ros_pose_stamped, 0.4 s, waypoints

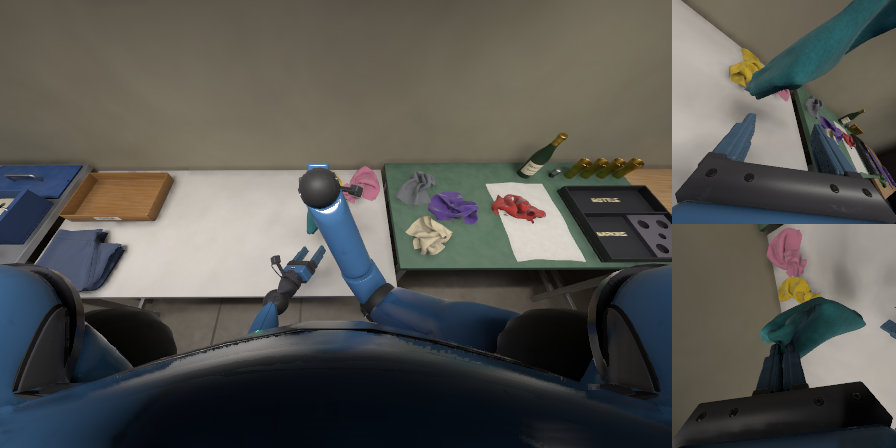R 517 50 461, 69 9 -72, -72 -2 -69, 7. L 421 84 192, 86 -43 -27, -21 -79 58, 76. Base. Head 0 60. Camera 97 0 950, 50 0 -87, 0 -100 0
right_pose: {position: {x: 0.5170, y: 0.0505, z: 0.4610}, orientation: {x: -0.672, y: 0.639, z: -0.238, w: 0.290}}
right_gripper: {position: 0.0074}
left_pose: {position: {x: 0.4207, y: 0.0840, z: 0.1920}, orientation: {x: 0.793, y: 0.071, z: 0.515, w: 0.317}}
left_gripper: {position: 0.0759}
base: {forward: 0.0000, left: 0.0000, turn_left: 0.000}
head: {pan: 0.001, tilt: 1.048}

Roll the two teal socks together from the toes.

right_pose: {position: {x: 0.5154, y: 0.0531, z: 0.4679}, orientation: {x: -0.727, y: 0.574, z: -0.258, w: 0.275}}
right_gripper: {position: 0.0073}
left_pose: {position: {x: 0.4183, y: 0.0809, z: 0.1937}, orientation: {x: 0.766, y: 0.194, z: 0.467, w: 0.398}}
left_gripper: {position: 0.0789}
base: {forward: 0.0000, left: -0.0001, turn_left: 0.000}
